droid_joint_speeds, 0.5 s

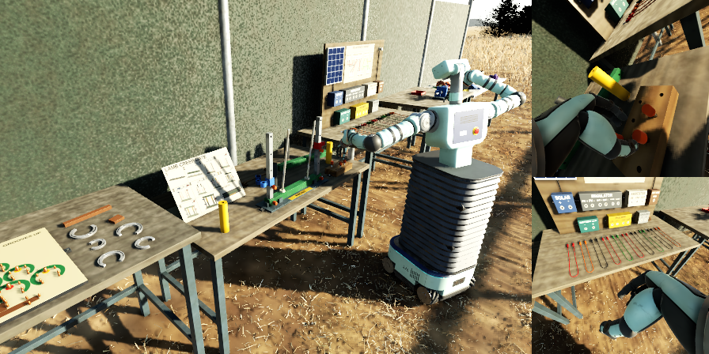R joints -25 95 67 123 139 -93 101, 371 -325 426, -3 62 -78, 88 -36 -32, 30, tips 13 10 105, 13 69 106, 5 36 62. L joints -1 76 -2 108 77 -54 30, 450 447 113, 1 0 -100, -99 11 -1, 33, tips 13 -17 104, 20 -62 105, 5 -62 105. Torso joints 202. Base. Camera -1211 1681 883, 84 -35 -41, -39 -92 -2

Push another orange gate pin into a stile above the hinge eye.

[0.00, 0.00, 0.00, 0.00, 0.00, 0.00, 0.00, 0.63, 0.000, 0.000, 0.000, 0.000, 0.000, 0.000, 0.000, 0.000, 0.000, 0.06, -0.15, -0.14, -0.12, -0.13, 0.06, -0.08, 0.59, 0.000, 0.000, 0.000, 0.000, 0.000, 0.000, 0.000, 0.000, 0.000, 0.000, 0.000, 0.000, 0.000]
